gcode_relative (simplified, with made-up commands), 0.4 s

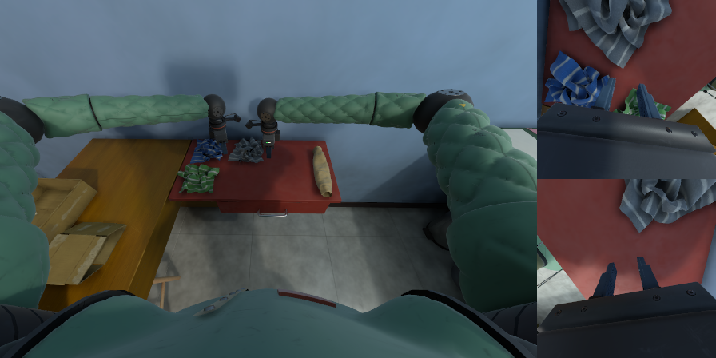R 744 -2 857, 0 -1 -100, 100 -4 0, 37. L 770 207 858, 0 0 -100, -96 -27 0, 39. Base. Head 0 52. Camera 141 2 1433, 61 0 -79, 0 -100 0

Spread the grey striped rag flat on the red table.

T1 G91 G1 X18.9 Y18.5 Z-15.7 A0.3 B0.4 C14.6 S37.1
T2 G91 G1 X8.5 Y-4.9 Z-14.7 A-0.2 B0.1 C-9.9 S35.6
